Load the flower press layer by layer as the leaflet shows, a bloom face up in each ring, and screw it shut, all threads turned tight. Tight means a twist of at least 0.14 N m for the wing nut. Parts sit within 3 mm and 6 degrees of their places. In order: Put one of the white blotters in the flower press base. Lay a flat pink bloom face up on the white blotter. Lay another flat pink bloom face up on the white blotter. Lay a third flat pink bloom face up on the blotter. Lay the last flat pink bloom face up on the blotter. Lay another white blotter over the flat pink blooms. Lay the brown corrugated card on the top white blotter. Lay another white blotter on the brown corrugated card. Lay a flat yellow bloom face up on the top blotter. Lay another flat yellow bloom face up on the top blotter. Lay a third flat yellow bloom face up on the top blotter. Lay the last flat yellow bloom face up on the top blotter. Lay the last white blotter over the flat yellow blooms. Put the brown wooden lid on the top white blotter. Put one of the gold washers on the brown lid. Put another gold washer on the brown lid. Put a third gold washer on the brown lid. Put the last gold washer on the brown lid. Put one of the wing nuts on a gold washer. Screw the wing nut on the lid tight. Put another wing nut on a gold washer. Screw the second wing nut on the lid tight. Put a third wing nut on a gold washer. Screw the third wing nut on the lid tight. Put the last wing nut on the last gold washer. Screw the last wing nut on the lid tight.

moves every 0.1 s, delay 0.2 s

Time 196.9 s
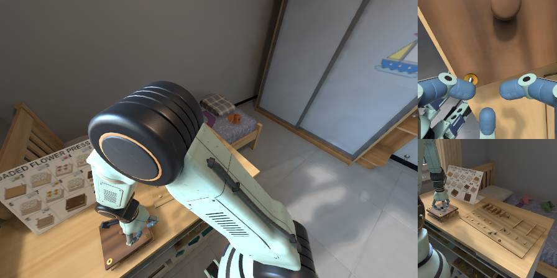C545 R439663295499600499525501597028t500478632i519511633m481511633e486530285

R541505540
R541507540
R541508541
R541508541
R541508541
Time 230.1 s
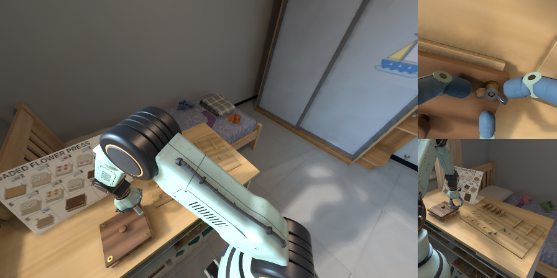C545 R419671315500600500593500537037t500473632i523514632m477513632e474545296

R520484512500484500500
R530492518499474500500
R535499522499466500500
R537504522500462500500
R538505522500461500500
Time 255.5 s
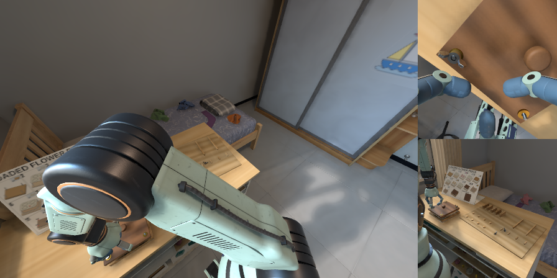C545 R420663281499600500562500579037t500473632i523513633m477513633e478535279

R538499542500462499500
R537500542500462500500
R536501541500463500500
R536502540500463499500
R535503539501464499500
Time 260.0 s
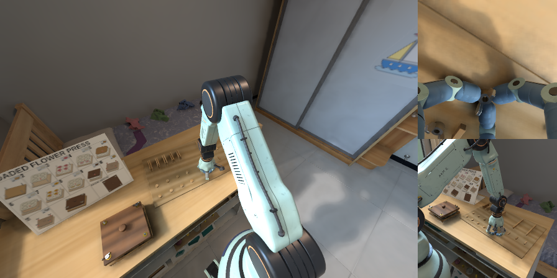C545 R499685369500600500415500448011t500484632i511506632m490506632e513544333

hold
hold
R496492495t500507496i491493493
R491483489500497500500
R480483475500486500500
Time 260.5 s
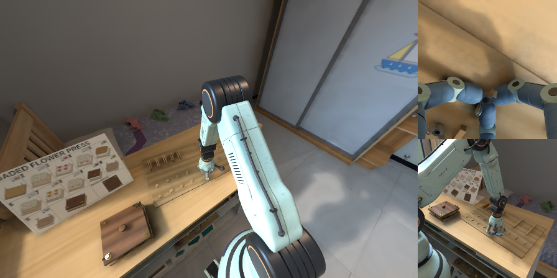C545 R499685369500600500415500448009t500485631i510507631m491505631e513545333

R470488462500476500500
R464489455500470500500
R463490453499469500500
R462490452499469500500
R462490451499468500500
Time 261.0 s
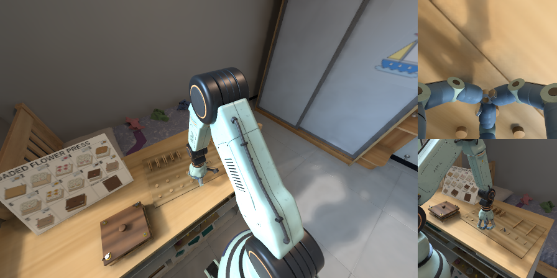C545 R487677353500600501436501423009t500486631i510507631m491505631e506536321

R461490451499468500500
R461490451499468500500
R462490452499468501500
R462490452499468501500
R462490452499469500500
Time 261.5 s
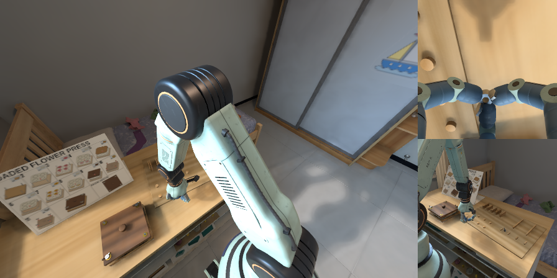C545 R466672326501600501492501400009t500486631i510507631m491505631e496531305

R461490453499469500500
R463491455499470501500i492492493
R467492458499472501500
R474494468499479500500
R481495478499486500500
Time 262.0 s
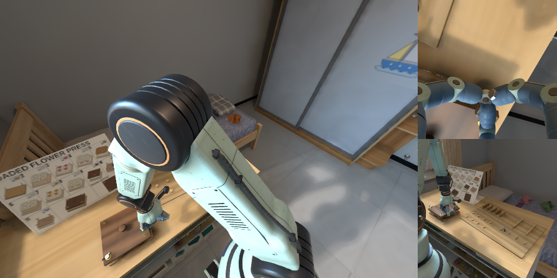C545 R445666299500600501550501413009t500485631i510506631m491505631e488529289

R491498489499493500500
hold
R500500500499500501500
hold
hold
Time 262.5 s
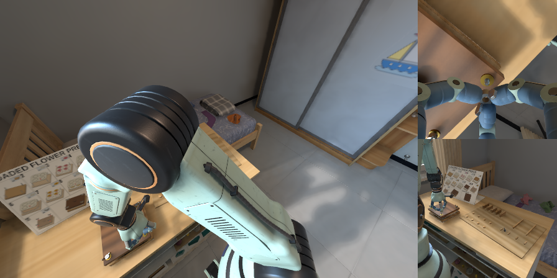C545 R437664289500600501569500427009t500485631i510506631m491505631e485530283

R500507500
R501513499
R501513499
R500509499
R500508500
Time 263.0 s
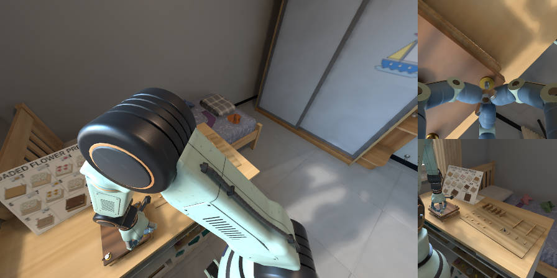C545 R437667288500600500568500427009t500485631i510506631m491505631e483531284

R500507500
hold
hold
hold
R500500500500524500500t500510493i489490490m511494492
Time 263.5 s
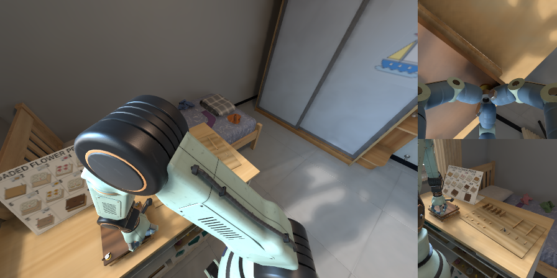C545 R437671288500600500568500427009t500485631i510506631m491505631e481534284

R499500500500549499500i488489489m512493491
R499500500500556499500
R499500500500556500500
R499500501501557500500
R499500501501558500500
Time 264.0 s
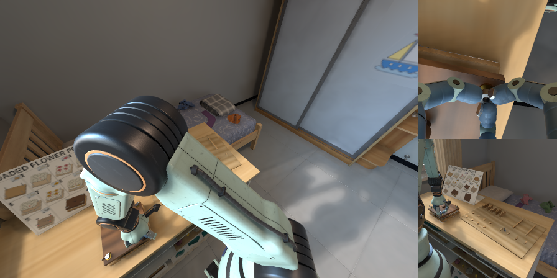C545 R436671288500600500517500401009t500485631i511506631m492506631e480534284

R500501501500557500500
R500501501500557500500
R500500501500558500500
R500501501500558500500
R500501501500558500500
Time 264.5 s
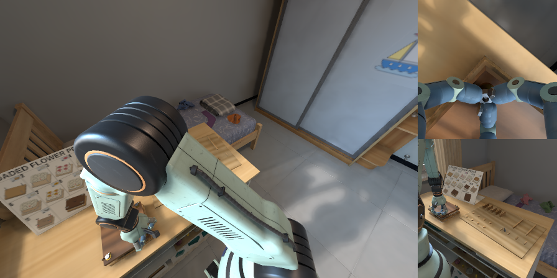C545 R436671289500600500420500440009t500485632i511505631m492505631e480534284

R501500501500558500500t500511492i487491489m510492491
R501500501500558500500
R501500500500557499500
R501500500500558499500
R501500500501559500500
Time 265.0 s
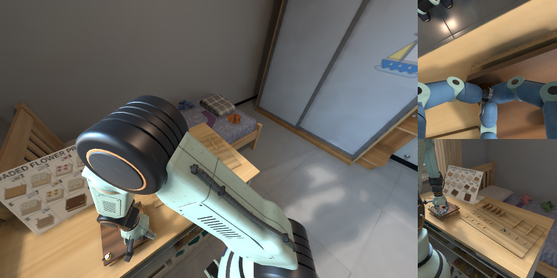C545 R436671289499600500410500544008t500485631i511504631m492506631e480534285

R501500500501558500500
R501500499500558500500
R500500499500558500500
R500500499500558500500i486492489m509490491
R500500499500557500500
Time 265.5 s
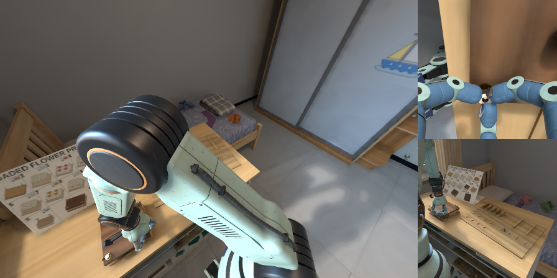C545 R437671289500600500499500600008t500485631i511505631m492506631e481534285

R500500499500557499500
R499500499501558499500
R499500499501554500500t500509495i489494493m507493494
R499500499500535500500t500503498i496498498m503497498
R499500500500513500500t500499500i501500500m499500500
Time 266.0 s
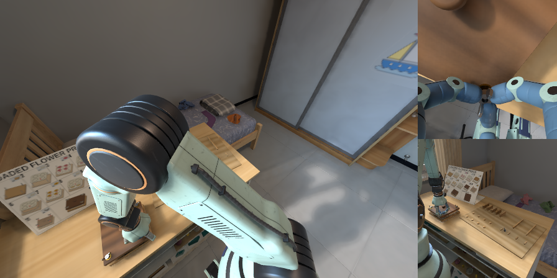C545 R437671289500600500589500546008t500485631i511505631m492506631e480534284

R499500500500504500500t500497500i503501500m497501500
R499499500500498500500t500499500i501500500m500499500
R499494500500479500500t500498500i502501500m498500500
R498488500500459500500t500491501i508505500m489505500
R498487500500450500500t500487501i515509500m481509500
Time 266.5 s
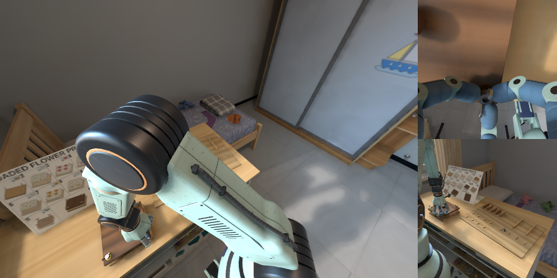C545 R437671289500600500599500517013t500483632i513506632m490508632e481534284

R498489500499449500500t500498501i508504500m492503501
R500494500499449500500t500493501i513507502m489506503
R500498500500449500500t500490508i516509514m485509514
R500500500500448500500t500482513
R500500500499449500500i508505509
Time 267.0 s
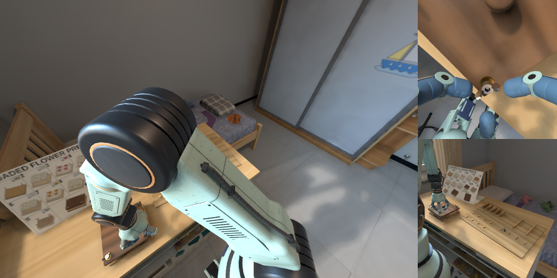C545 R436665289500600500550500587039t500474633i525514633m476514633e484531284

R500500500499449500500m497501503
R500500500500450500500t500497502m499500501
R500500500500449500500t500500499
R500500500499449500500t500499500
R500500500499448500500
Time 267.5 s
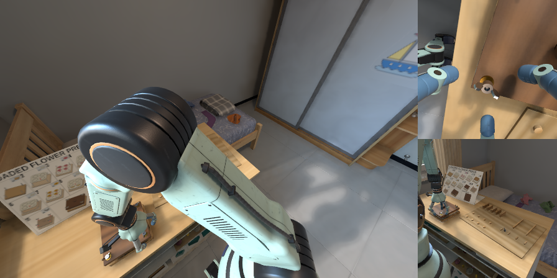C545 R436665289500600500456500590074t500456647i539523646m461523647e484531283

R500500500500453500500
R500500500500471500500
hold
hold
hold
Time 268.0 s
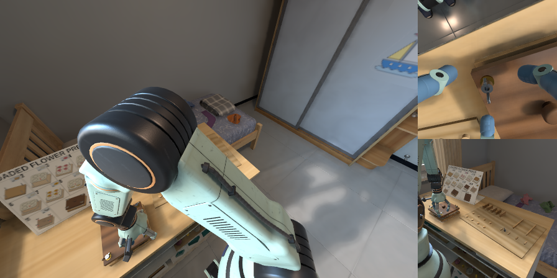C545 R436665289500600500404500526074t500455647i539523646m461523647e484531283

R493501503
R486501506
R485500505
R488500502
R490500496
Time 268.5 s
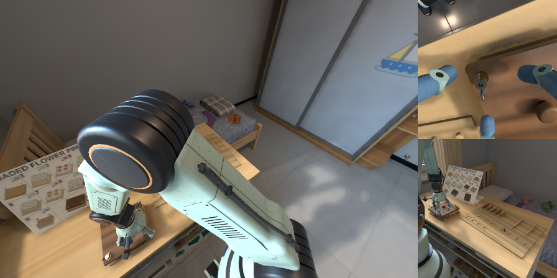C545 R433665290500600500403500526074t500455647i539523646m461523647e482532284

R491500490
R488500491
R485501495
R485501501
R487500507t500503499
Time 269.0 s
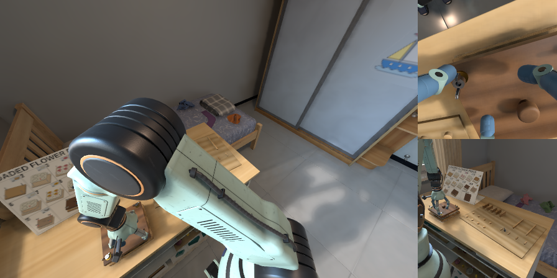C545 R427665288500600500403500526075t500454647i539523646m461523647e479534283

R490500512
R495500515t500505499
R501500515
R507500514t500504500
R512500509
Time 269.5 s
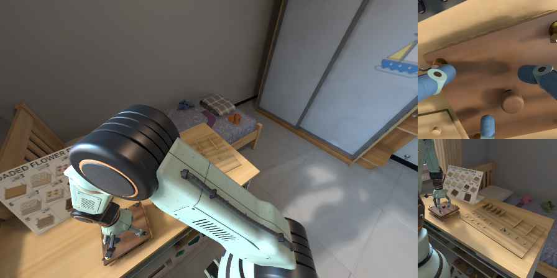C545 R421666292500600500403500526075t500454646i539523646m461523647e477537284

R515500505t500499500
R516500499t500497500
R514500493t500495500
R510500488t500494501
R505500485t500493501
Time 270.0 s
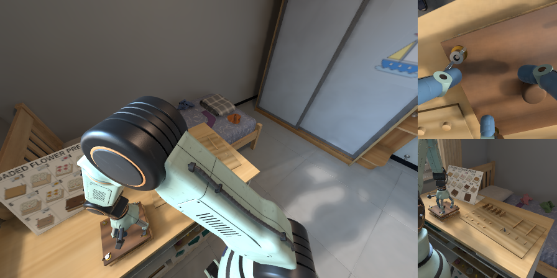C545 R427666296500600500403500526071t500460646i539523646m461523647e480535286

R498501485t500494501
R492501486
R488500491
R486500496
R485500502t500503500
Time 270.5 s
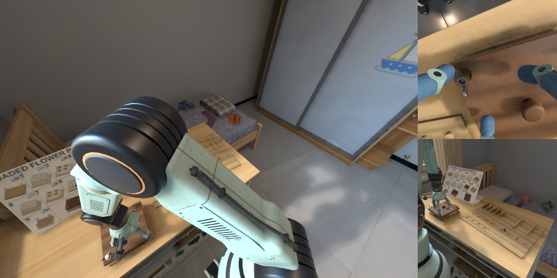C545 R428666289500600500403500525077t500452647i539523646m461523647e480534283

R486500507t500504500
R490500512t500505500
R495500514t500506500
R502500515t500507499
R508500515t500506499
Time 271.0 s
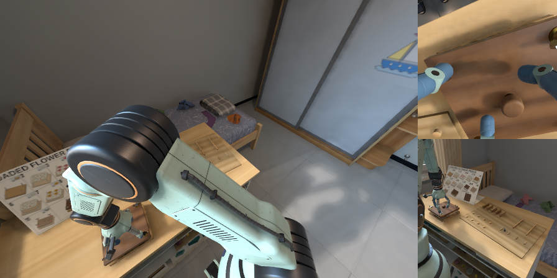C545 R422666290500600500403500526078t500450647i539523646m461523647e477537284

R512500510
R515500504
R516501498t500497500
R514501493t500495501
R509500488t500494501
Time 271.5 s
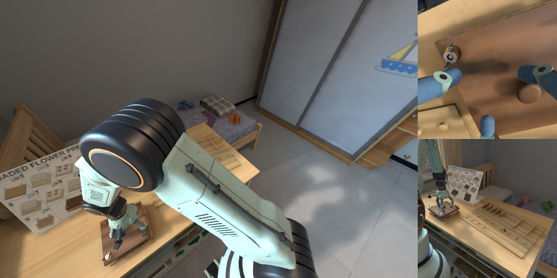C545 R426666296500600500403500526071t500461646i539523646m461523647e479536286

R504500485t500492501
R499500485t500493501
R493500486t500495501
R488501490
R485501496
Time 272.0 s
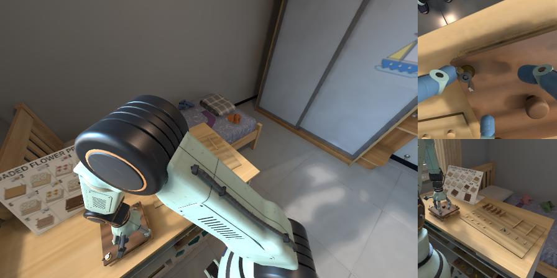C545 R429666290500600500403500526075t500454647i539523646m461523647e480534284

R484500502t500502500
R487500508t500504499
R491501512t500505499
R496500514t500506499
R502500515t500507499
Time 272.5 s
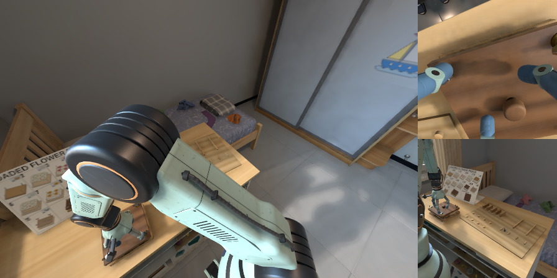C545 R423666289500600500403500526078t500450647i539523646m461523647e477537283

R508500514
R513500510t500503500
R515500504
R515500498t500498501
R513500492t500496501
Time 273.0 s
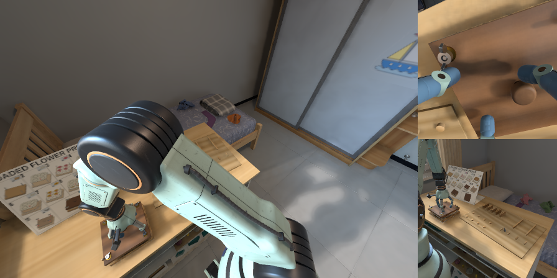C545 R424666296500600500403500526072t500459646i539523646m461523647e479537286

R509500488t500494501
R506500486t500492501
R508501488t500492501
R512500492t500501496i495497495m505497494
R514500495t500503498i490494488m510494487
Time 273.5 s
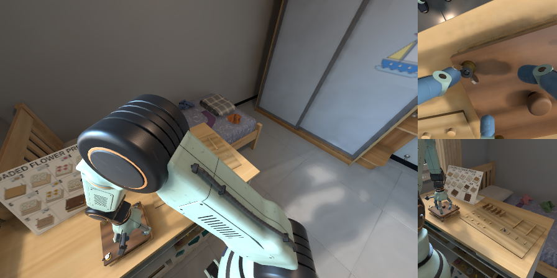C545 R430666291500600500403500526074t500456647i539523646m461523647e481533284

R514500497t500499500i489494487m511494487
R509500498t500497502i490494491m510494492
Rt500506497i500500501m501500501
Rt500515493i495497499m505497498
Rt500507495i497498499m503498499
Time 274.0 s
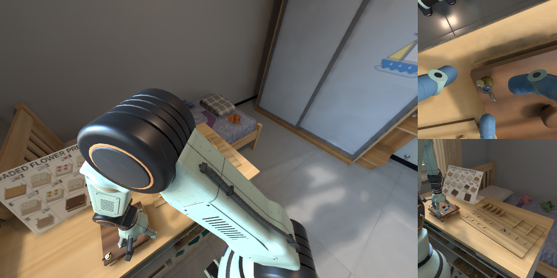C545 R436666289500600500403500526056t500454646i527515633m473515633e483531284

Rt500508493i499499498m501500498
Rt500507494i496498498m503498499
Rt500506497i490495495m509495495
Rt500498498i499500500m500499500
Rt500499497
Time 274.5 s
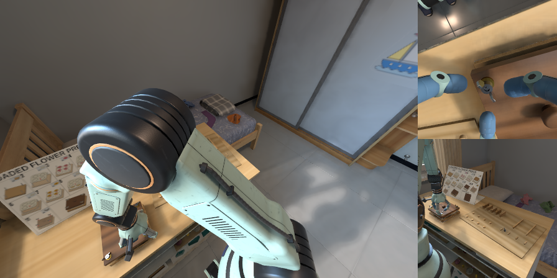C545 R436666289500600500403500526040t500470636i524513633m477514633e483531284

R501502500500498500500t500502497
R501506501500493500500t500504499
R501510501500489500500
R500511500500487500500t500501500m500501500
R500509500500489500500t500506500i496497500m504498500
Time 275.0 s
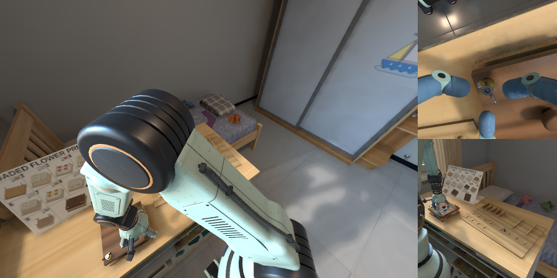C545 R437667289500600500402500521037t500472632i522513632m477513632e483532284

R500505500
R500502500500500500500i496497500m504498500
R500500500t500503500i496498500m504498500
R500500500500501500500t500503500i496498500m504498500
R500500500500501500500t500503500i496498500m504498500
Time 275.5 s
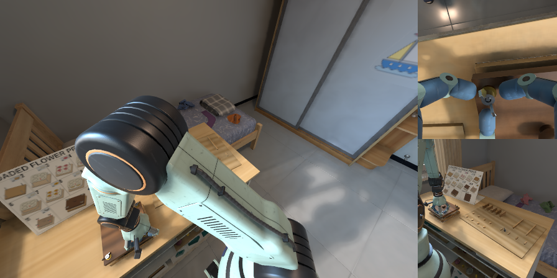C545 R437671289500600500400500507027t500479633i519511633m481511632e480534284

R500500500500501500500t500504500i496498500m504498500
R500500500500502500500t500504500i496498500m504498500
Rt500504500i496498500m504498500
R500500500500501500500t500499500i496497500m501500500
R500500500500508500500t500503498i495497497m504497497
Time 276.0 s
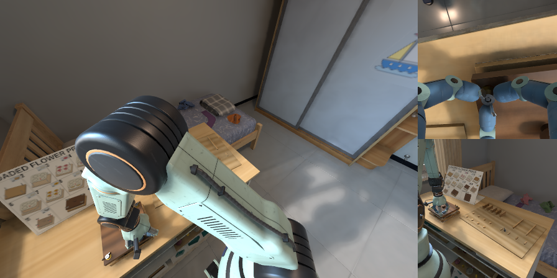C545 R437671289500600500400500510015t500484633i513508633m486508633e480534284

R500500500500526500500t500507495i491494492m509495493
R501500499500541500500t500508494i489494491m511494492
R501500499500546500500t500508495i489494491m510495493
R500499499500546500500t500508495i488493490m511495492
R500499499501547500500t500508495i486492489m512494491
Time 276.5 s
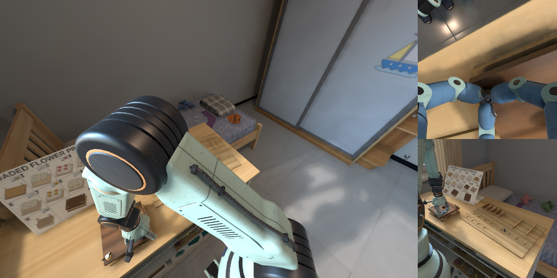C545 R437671289500600500410500544010t500487631i511507632m489505631e480534284

R500499499501547500500t500508494i486492488m513494490
R500499499500547500500
R500499499500547500500
R500499499501547500500
R500499499501543500500
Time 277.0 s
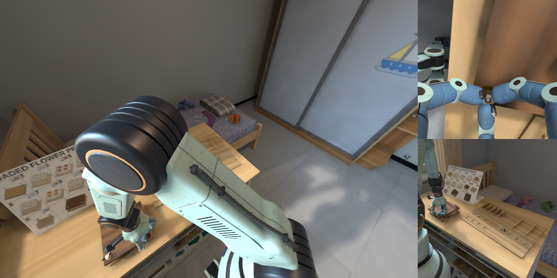C545 R437671289500600500478500598009t500488631i511507632m489505631e480534284

R499499499500535500500
R499499500500530500500
R498499500500529500500
R498499500500528500500
R497499501500528500500
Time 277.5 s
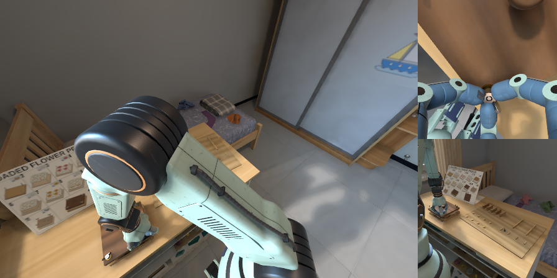C545 R437671289500600500550500587009t500488631i515505632m492506630e480534284

R497499502500528500500
R497499502500528500500m507493492
R497499502500524500500
R497500502499514500500
Rt500506495i480493487m503496496
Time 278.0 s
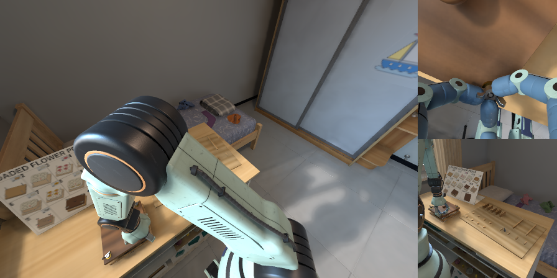C545 R437671288500600501587500550009t500488631i520503633m496504627e480534284

R498499502499499501500t500498499i487497492m496500501
R498499502500497501500t500489501i497504497m486506505
R498499502500497500500t500485504i504508500m481510507
R497498502499498500500t500485504i504509500
Rt500487503i504508500
